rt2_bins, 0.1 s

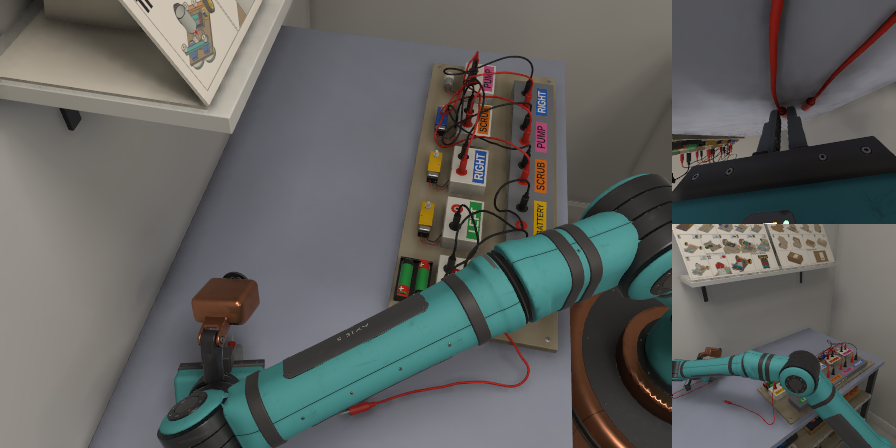R 940 161 22, 3 -78 -63, 100 4 0, 11. Camera 797 588 852, -1 -63 -78, -100 1 0

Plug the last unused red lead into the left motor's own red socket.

0 119 116 142 142 129 136 254
